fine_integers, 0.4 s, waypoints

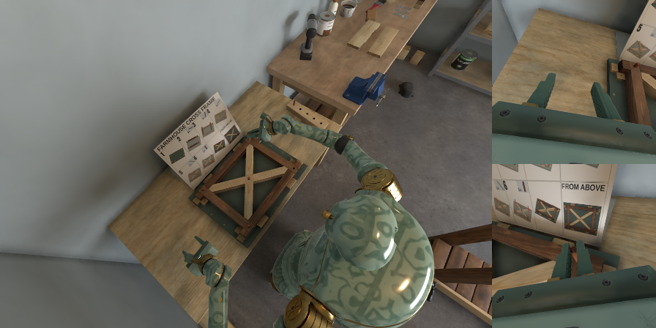R 678 -267 944, 73 42 -53, 50 -87 -1, 10. L 516 318 997, 82 0 -58, 0 -100 0, 60. Base. Camera 247 231 1912, 31 -32 -89, -79 -62 -5
67760,-26723,94353,-24625,-6535,-13576,1041,51604,31799,99679,-27867,-61,-14464,5967,0,0,0

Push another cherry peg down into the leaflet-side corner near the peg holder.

67739,-26799,91397,-24693,-6524,-13555,40,51617,31805,99675,-27865,-60,-14467,5967,1,-17,-4
